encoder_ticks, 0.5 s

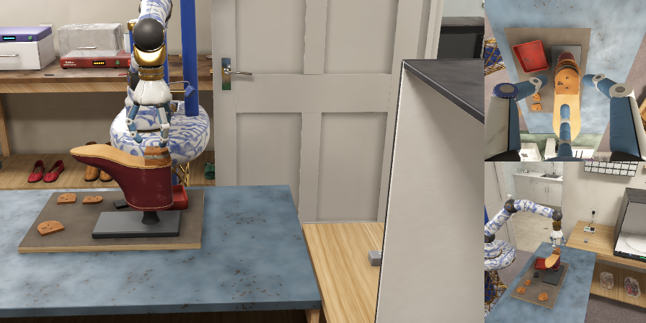R joints -22 37 -24 66 14 80 31, 601 79 265, 0 0 -100, 86 -52 0, 62, tips 0 -39 147, 34 19 147, -34 19 147. Torso joints 588. Base. Camera 1903 213 721, -93 6 -37, 6 100 0
1797,2463,1776,2803,2207,2957,2401,62,0,-39,147,34,19,147,-34,19,147,588,0,0,2048

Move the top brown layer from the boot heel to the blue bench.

1800,2471,1778,2794,2211,2956,2402,61,0,-38,147,34,19,147,-35,20,147,588,0,0,2048
